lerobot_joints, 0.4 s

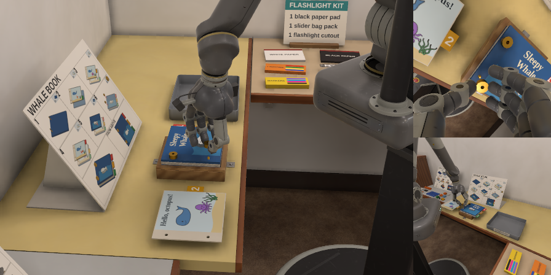R joints -78 27 -14 126 -13 29 71, 277 379 110, 16 -2 -99, 98 -13 16, 18, tips 0 -21 176, 30 19 178, 0 20 178, -30 18 177. Torso joints 757. Base. Camera -636 1039 804, 69 -50 -52, -59 -81 -1
{"j1.pos": -78.5, "j2.pos": 26.8, "j3.pos": -14.3, "j4.pos": 126.3, "j5.pos": -13.1, "j6.pos": 29.1, "j7.pos": 71.3, "grip.pos": 12, "thumb_x.pos": 0.0, "thumb_y.pos": -21.2, "thumb_z.pos": 175.8, "index_x.pos": 30.3, "index_y.pos": 18.5, "index_z.pos": 177.6, "middle_x.pos": 0.0, "middle_y.pos": 19.6, "middle_z.pos": 178.4, "ring_x.pos": -30.3, "ring_y.pos": 18.3, "ring_z.pos": 177.1, "t1.pos": 757.2, "forward.pos": 0.0, "left.pos": 0.0, "turn_left.pos": 0.0}

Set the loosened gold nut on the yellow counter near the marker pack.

{"j1.pos": -65.4, "j2.pos": 25.1, "j3.pos": -12.6, "j4.pos": 129.0, "j5.pos": -11.0, "j6.pos": 26.7, "j7.pos": 60.2, "grip.pos": 2, "thumb_x.pos": 0.0, "thumb_y.pos": -17.9, "thumb_z.pos": 174.7, "index_x.pos": 30.3, "index_y.pos": 18.6, "index_z.pos": 177.2, "middle_x.pos": 0.0, "middle_y.pos": 14.9, "middle_z.pos": 176.8, "ring_x.pos": -30.3, "ring_y.pos": 18.4, "ring_z.pos": 177.0, "t1.pos": 757.2, "forward.pos": 0.0, "left.pos": 0.0, "turn_left.pos": 0.0}
